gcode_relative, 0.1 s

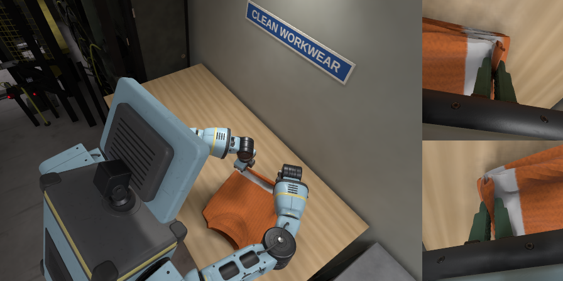R 699 -212 80, 22 4 -97, -96 -14 -22, 7. L 659 -9 79, 21 4 -98, 97 15 22, 7. Base. Camera 71 -370 1104, 44 45 -78, 74 -67 3

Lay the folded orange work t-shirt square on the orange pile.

T1 G91 G1 X2.4 Y0.3 Z-3.4 A0.1 B-0.3 C0.0 S6.2
T2 G91 G1 X2.8 Y0.3 Z-3.4 A0.0 B0.0 C0.0 S4.0
